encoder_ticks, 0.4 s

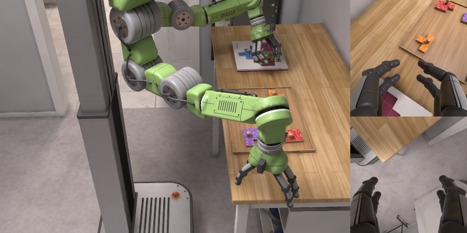R joints 46 3 81 26 56 -140 43, 426 -541 1068, 4 0 -100, 83 -56 3, 126, tips 18 -74 147, 18 74 147, -18 74 147, -18 -74 147. L joints 18 -17 83 31 69 -108 49, 561 207 998, 29 -49 -82, -86 -51 0, 37, tips 18 27 146, 18 -27 147, -18 -27 147, -18 27 146. Torso joints 810. Base. Camera 231 -1286 1923, -4 78 -63, 100 1 -4
2570,2086,2968,2348,2685,455,2532,126,18,-74,147,18,74,147,-18,74,147,-18,-74,147,2257,1859,2991,2404,2831,815,2605,37,18,27,146,18,-27,147,-18,-27,147,-18,27,146,810,0,0,2048

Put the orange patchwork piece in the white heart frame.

2570,2086,2968,2348,2686,454,2532,126,18,-74,147,18,74,147,-18,74,147,-18,-74,147,2207,1967,2941,2327,2894,715,2522,37,18,27,146,18,-26,147,-18,-27,147,-18,26,147,810,0,0,2048
